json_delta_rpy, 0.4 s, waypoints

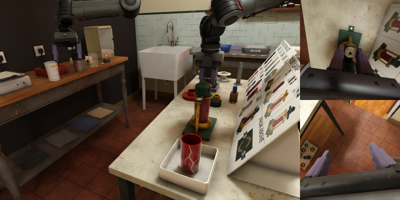R 455 -475 251, 44 37 -82, 64 -77 0, 94. L 339 143 166, 0 0 -100, 0 100 0, 32. Base. Camera 1062 279 415, -80 -44 -40, -46 89 -4

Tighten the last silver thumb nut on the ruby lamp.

{"right": {"position": {"x": 0.0, "y": 0.1, "z": 0.0}}, "left": {"position": {"x": 0.0, "y": 0.2, "z": 0.6}, "rotation": {"roll": 0.4, "pitch": -0.3, "yaw": 10.1}, "grip": 0.22}, "base": {"forward": 0.1, "left": 0.1, "turn_left": 0.0}}
